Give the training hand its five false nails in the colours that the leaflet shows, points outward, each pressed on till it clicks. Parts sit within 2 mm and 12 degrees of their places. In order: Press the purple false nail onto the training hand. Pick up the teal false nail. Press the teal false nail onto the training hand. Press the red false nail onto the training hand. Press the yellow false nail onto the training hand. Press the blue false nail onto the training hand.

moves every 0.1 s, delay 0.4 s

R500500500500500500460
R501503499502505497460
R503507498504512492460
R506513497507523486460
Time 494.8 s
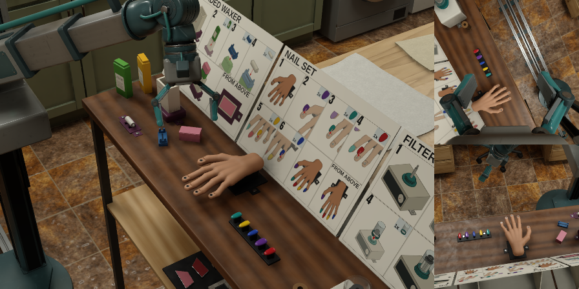C538 R483701524507590458401502487096e458659556

R509518496510532481460
R511524495514541477461
R513528493517549474500
R514531492521555473500
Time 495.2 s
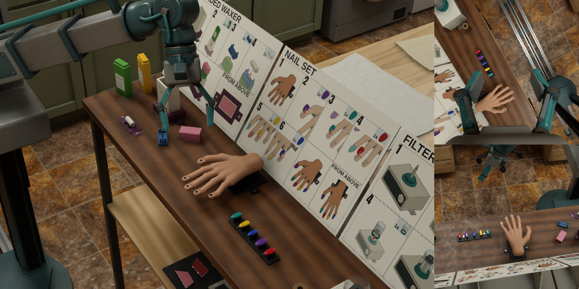C538 R484702524509591460400507494070e458660555

R515532492523559473500
R515533492525561475500
R515534491527561477500
R515533492529561479500
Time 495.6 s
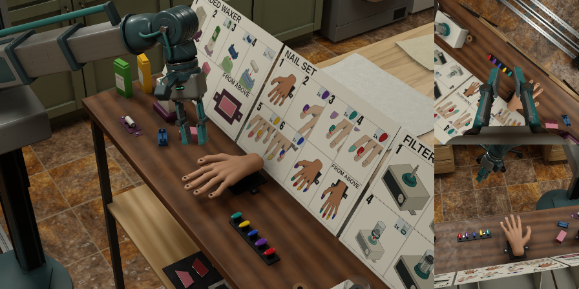C538 R487709522515593468412528539024e457665551

R515533491530561481500
R515533492532561483500
R515533492533561485500
R515533492535561488500
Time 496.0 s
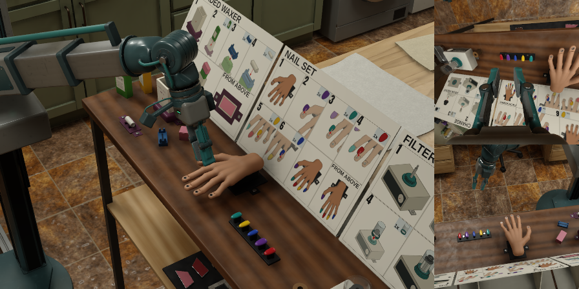C538 R492720519524595480464528589024e457673542

R515533492536561490500
R515533492538560493500
R515532492539559495500
R515532491540558497500
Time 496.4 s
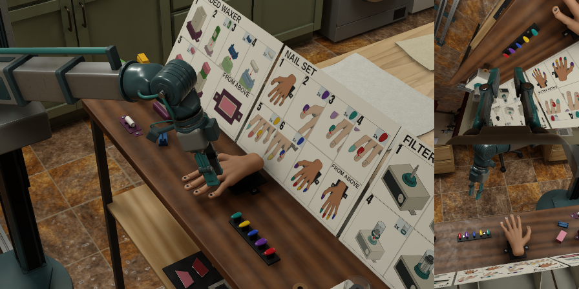C538 R497730517534594493530496595024e457682533

R515532491541557500500
R515533492543557502500
R515533492544556504500
R514532492544553506500
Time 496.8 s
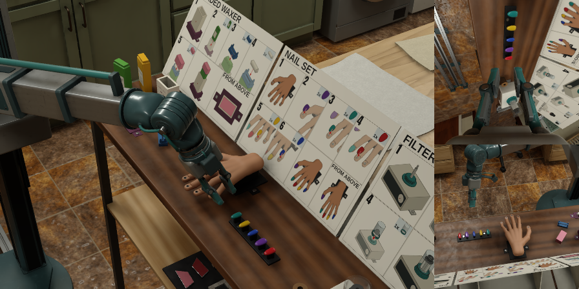C538 R502740514542591507578461549024e457692525

R514530492542549508500
R512527492539543509500
R511524494534537509500
R509519496528530507500
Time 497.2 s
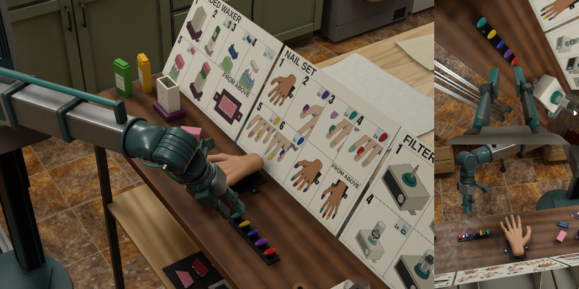C538 R506751512549585520587456476024e458704516

R507514497522523506500
R504509497515515504500
hold
R501503499504504501500
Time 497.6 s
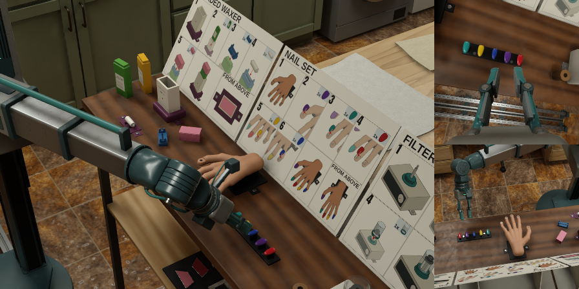C538 R510759510553579531566484427024e460714508

hold
hold
hold
hold
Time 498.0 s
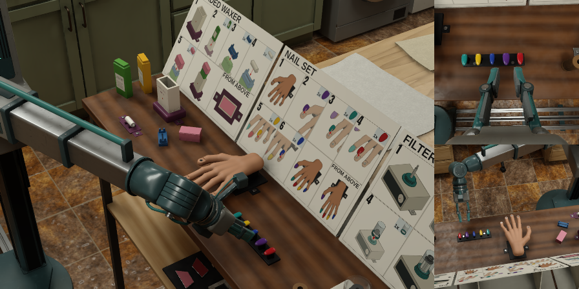C538 R512762509555576534553499415024e460719504

R508503506
R517507512
R528514519
R532519521
R528523519
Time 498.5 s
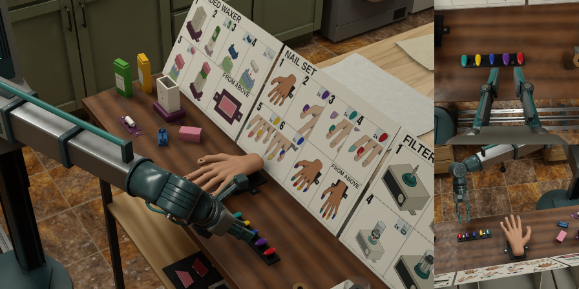C538 R512762509556576534552500415024e460720504

R520525514
R511523508
R505518504
R502512501
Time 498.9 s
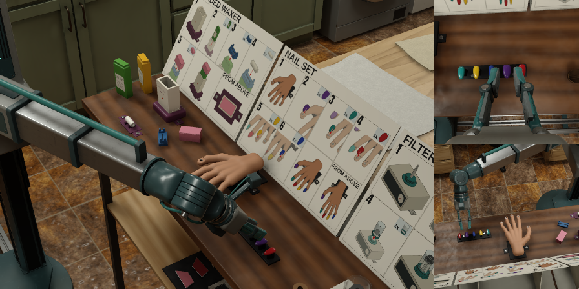C538 R520767514556576534552500415024e466723508

hold
hold
hold
hold
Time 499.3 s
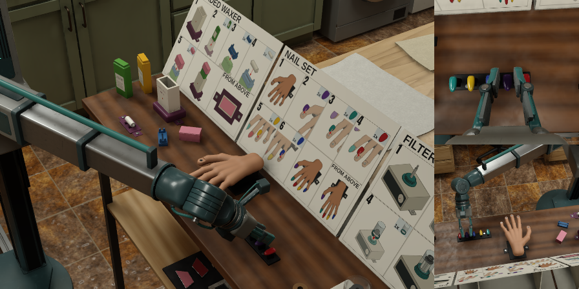C538 R524773517556576534552500415024e471729511

hold
hold
R500500500500500500476
hold
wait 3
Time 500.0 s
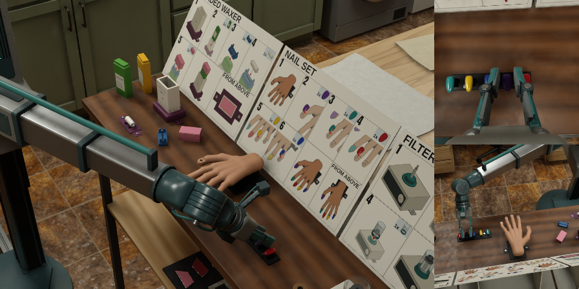C538 R524775517556576534552500415024e471730511

hold
R500496500
R500488500
R499476501
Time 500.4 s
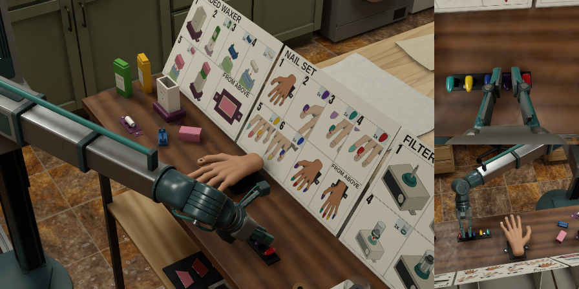C538 R524775517556576534552500415016e471730511

R498463502
R492457512
R482458527
R472468543
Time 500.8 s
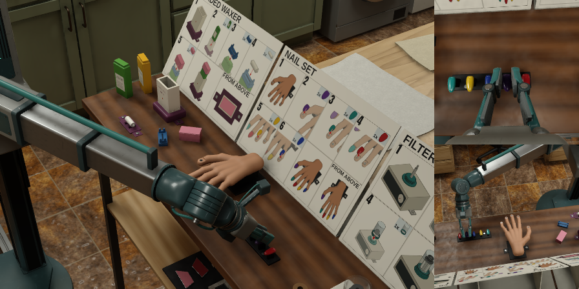C538 R524773517556576534552500415016e471729511

R464481555
R460491562
R459497565
R458499565
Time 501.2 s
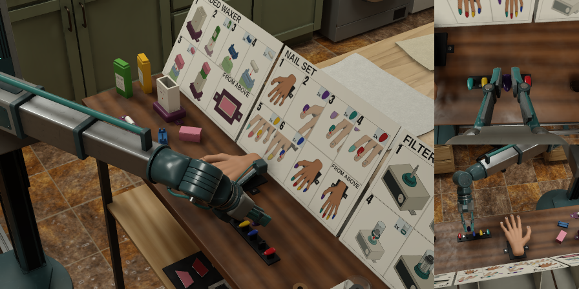C538 R521760521556576534552500415016e469719514

R458500565
R457501565
R457502565
R458505563
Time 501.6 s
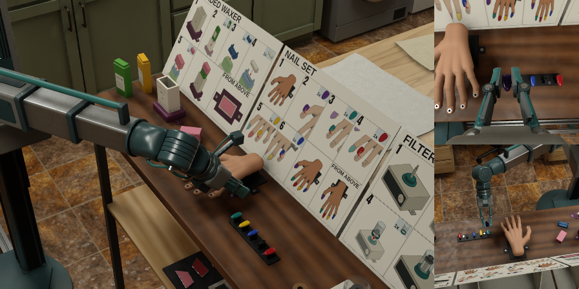C538 R509757540556576534552500415016e457715531

R461509559
R466512552
R473513542
R481511530
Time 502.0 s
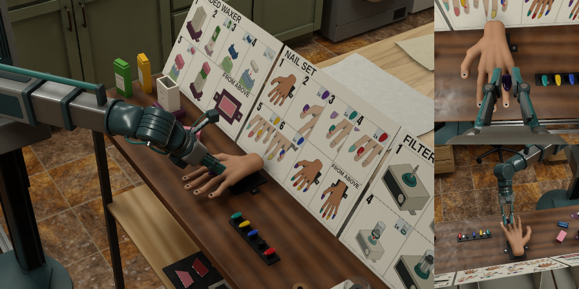C538 R496757561556576534552500415016e443715550

R489507517
hold
hold
hold
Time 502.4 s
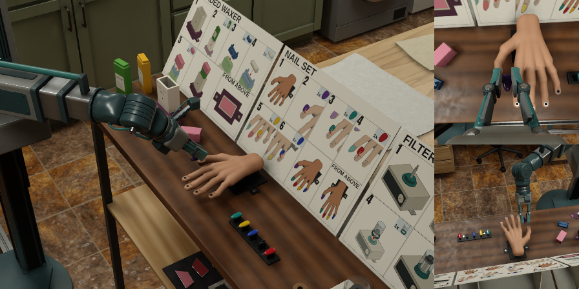C538 R485761577556576534552500415016e431718565

hold
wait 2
R507505503
R513510506
R514513506
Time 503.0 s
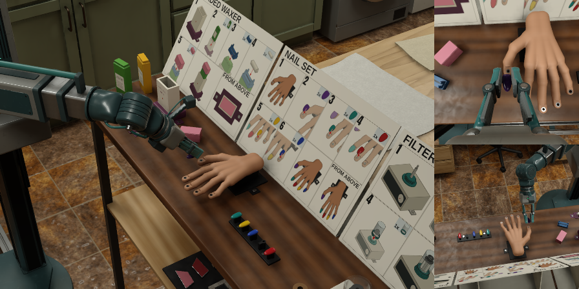C538 R484762580556576534552500415016e428720569

R509513504
R504511502
R501509501
R500507500
hold
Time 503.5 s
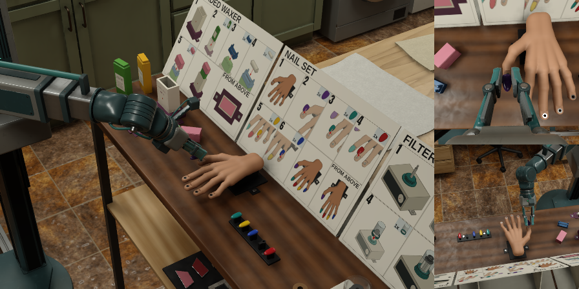C538 R486764581556576534552500415016e431722569

hold
R500502500
hold
hold
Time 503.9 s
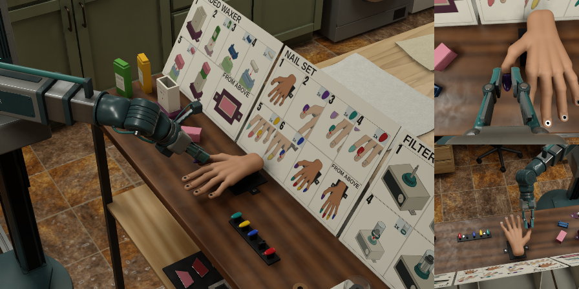C538 R487767581556576534552500415016e432724570

R500503500
R500505500
R500506501
R500507501
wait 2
R500504501
R500502501
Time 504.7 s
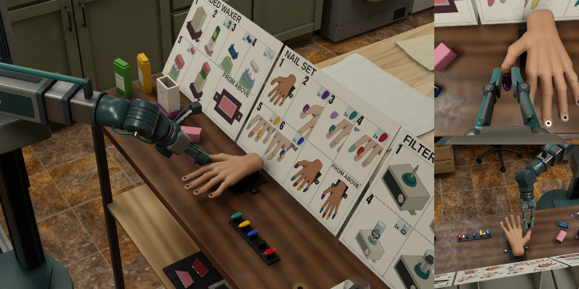C538 R487767581556575534552500415016e432724570

R500500501
R500498501
R500498501500499501500
hold
hold
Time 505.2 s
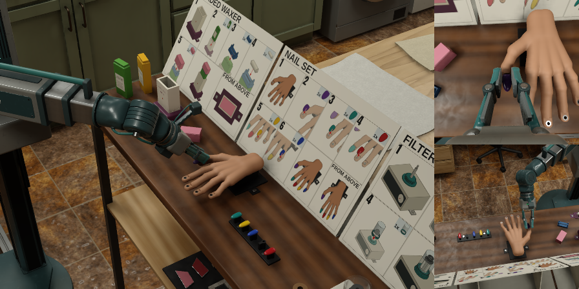C538 R487768581556575534552500415016e432725570

hold
R499498501501500500510
R499498501501500500505
hold
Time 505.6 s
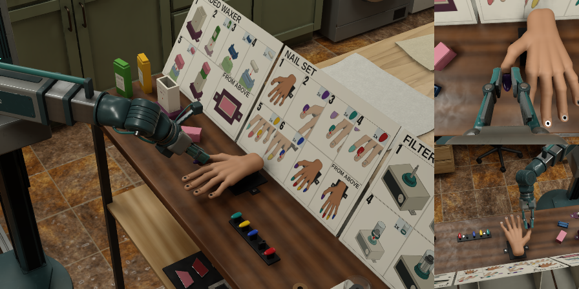C538 R487768581555576534553500415016e432724570

hold
R500499499500500500500
R500492499
R501482498
R506473489
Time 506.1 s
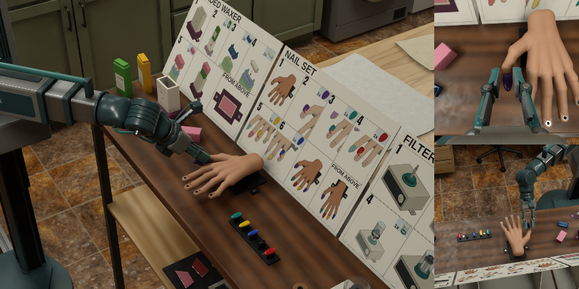C538 R487767581555576534553500415021e432724570

R513470477
R522477460
R530487447
R535497437500500501500
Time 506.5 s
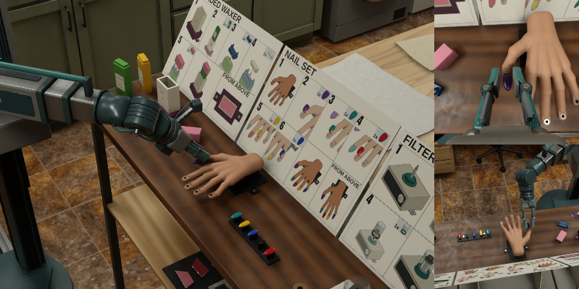C538 R487765581555576534553500415021e432722570

R537504433
R536510433
R535515435499500500500
R530523444
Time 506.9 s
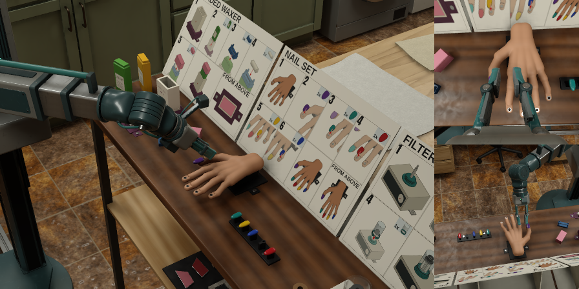C538 R492757571555576534553500415021e438716561

R524529456499500500500
R515533471
R509533484
R504528492
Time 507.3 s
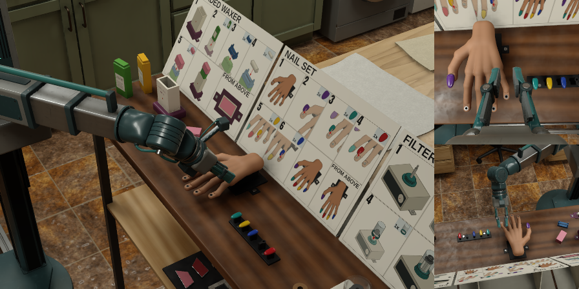C538 R504760551555576535553501415021e450717542

R501522497
R500513499
hold
hold
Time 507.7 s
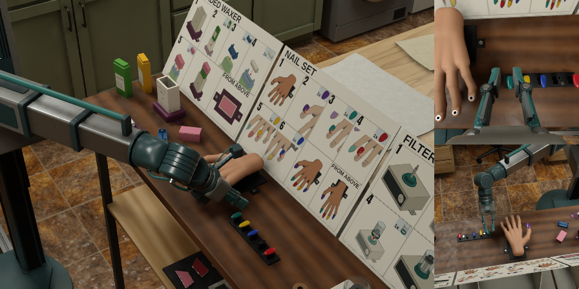C538 R510769539554577534553500415021e457725532

hold
hold
hold
hold
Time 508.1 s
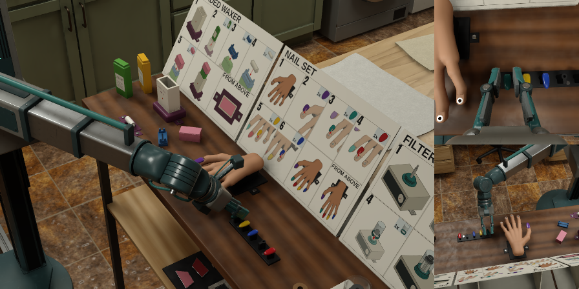C538 R510774538555577534553500415021e457730531

R500500500500500500479
hold
hold
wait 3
R500497500
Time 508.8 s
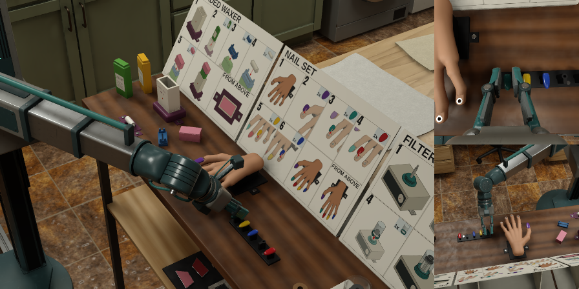C538 R510775538555577534553500415014e457730531

R500491500
R499480501
R497469502
R489464507
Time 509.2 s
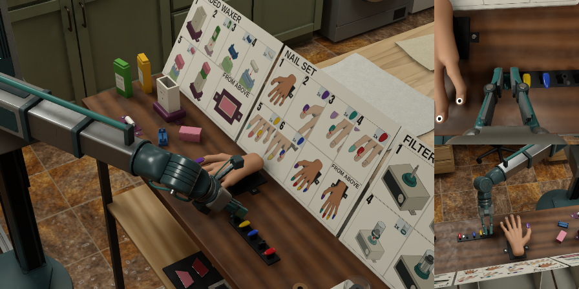C538 R510774538555577534553500415012e457730531

R476464516
R462473525
R453483532
R448493535
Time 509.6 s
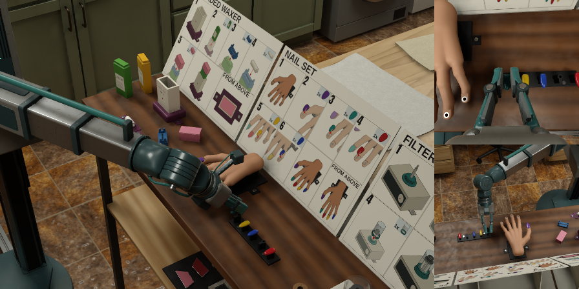C538 R510770539555577534553500415012e457726532

R446499536
R446502536
R449505534
R455506530
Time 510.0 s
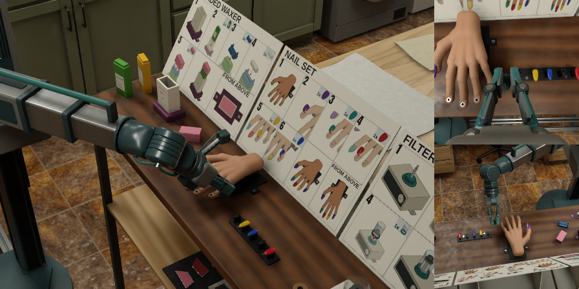C538 R501760545555577534553500415012e448718538

R463507525500500501500
R474506518
R485504510
hold
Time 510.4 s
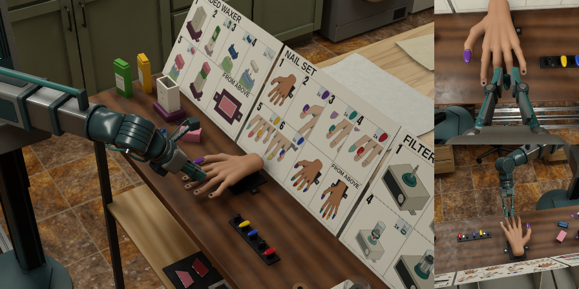C538 R484760556555577534553500415012e431718549

hold
hold
hold
hold
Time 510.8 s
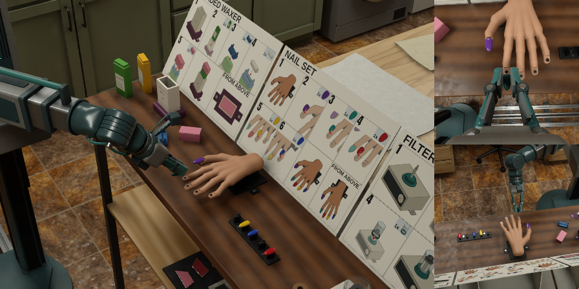C538 R474762563554577533552500415012e421719555

hold
R507505503
R514509506
R514513506
R510513503
R504511501
R501509500
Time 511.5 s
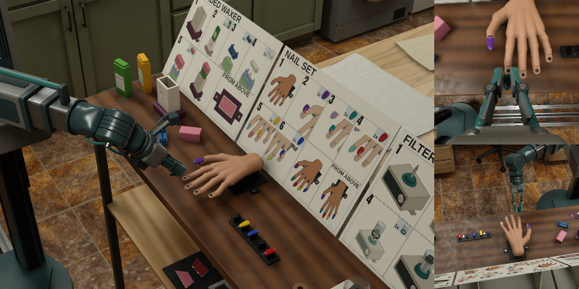C538 R474762563554577534553500415012e421719556

hold
R500504500
hold
hold
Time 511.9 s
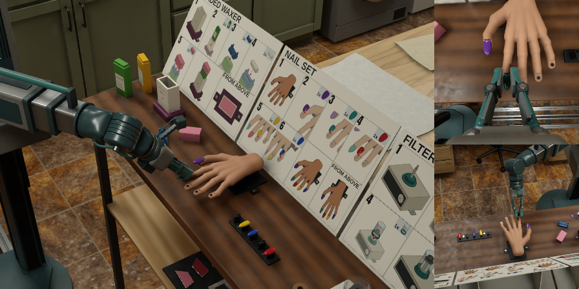C538 R478766564554577534553500415012e425723557

R500504500
R500505500
R500506500
R500507500
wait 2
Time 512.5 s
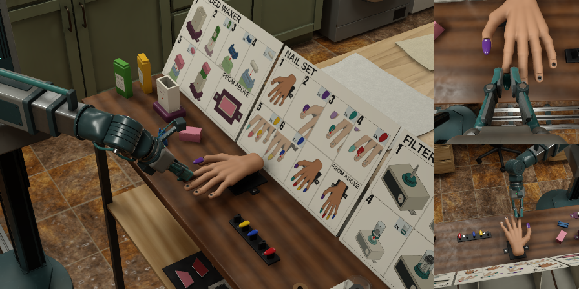C538 R478768564555577534553500415012e425724557

R500504500
R500502500
R500500500
R500498500
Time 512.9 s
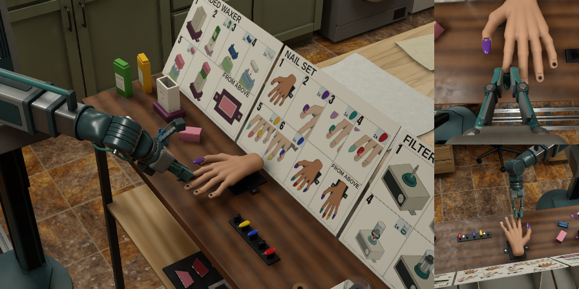C538 R478768565555576534553500415012e424724556

hold
hold
R500498500
hold
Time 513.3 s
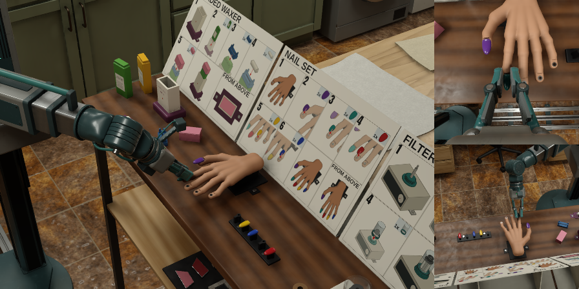C538 R478768565554577534553500415012e424724557

hold
R500498500500500500510
R500498500500500500505
hold
hold
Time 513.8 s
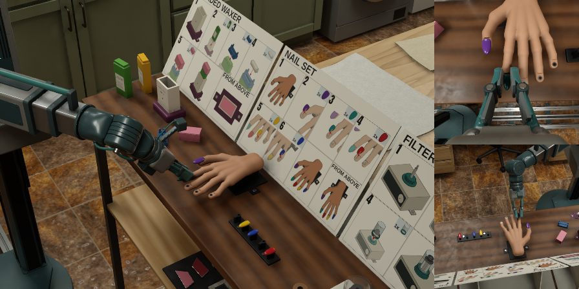C538 R478768565554577534553500415012e425724557

R500496500
R500488499
R506481493
R516477483500500499500
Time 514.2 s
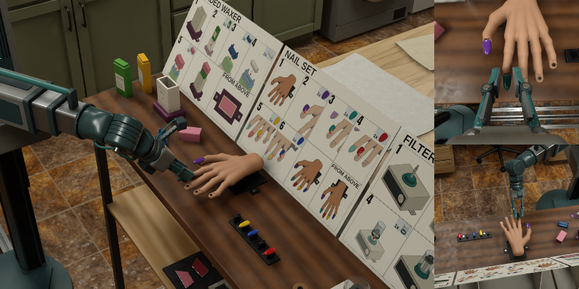C538 R478767565554577534553500415018e425723557

R529481469500500499504
R540488457
R547495449
R550499446
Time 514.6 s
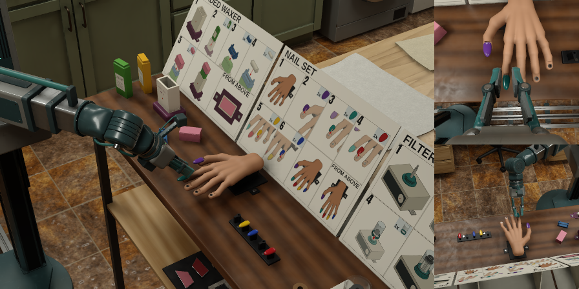C538 R478763564554577534553500415017e425721556

R552501444501500499500
R552502444
R552503444
R552504444
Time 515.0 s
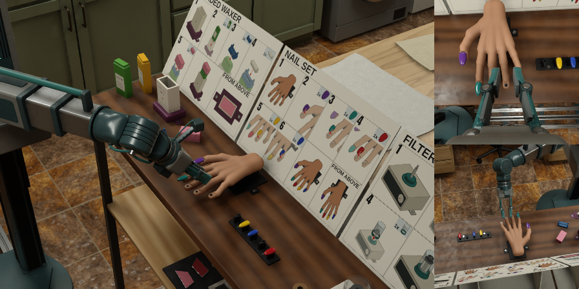C538 R490760551554577534553500415022e435717546

R552505444
R551507444
R547511449
R540519456500500499500
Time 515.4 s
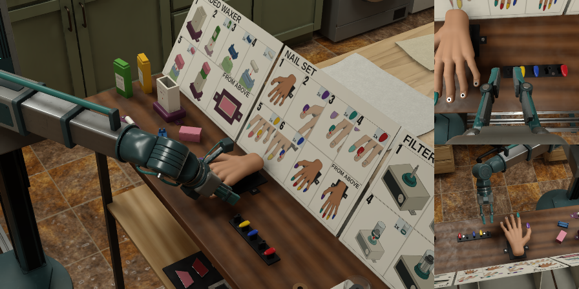C538 R506760533555576535553500415021e452718529

R530525468
R519530480
R509529490
R503525496
